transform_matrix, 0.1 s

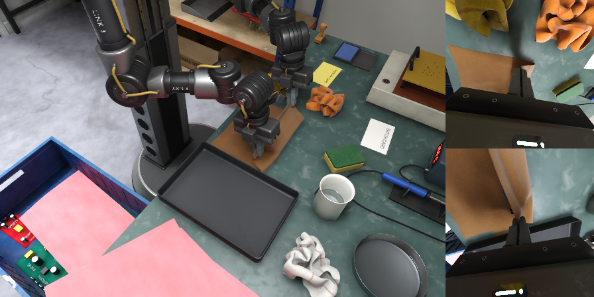R 422 -145 53, 15 3 -99, 99 0 15, 2. L 412 72 64, 19 0 -98, 98 0 19, 2. Base. Camera 637 -634 741, -35 51 -79, 83 56 0
right matrix: -0.004 0.989 0.147 0.422 1.000 0.000 0.030 -0.145 0.029 0.147 -0.989 0.053; gripper: 0.002
left matrix: 0.004 0.983 0.185 0.412 1.000 -0.003 -0.004 0.072 -0.004 0.185 -0.983 0.064; gripper: 0.002
base: 0.000 0.000 0.000

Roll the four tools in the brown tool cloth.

right matrix: -0.006 0.973 0.229 0.418 1.000 -0.001 0.029 -0.146 0.029 0.229 -0.973 0.056; gripper: 0.003
left matrix: 0.004 0.973 0.232 0.412 1.000 -0.003 -0.002 0.073 -0.001 0.232 -0.973 0.062; gripper: 0.003
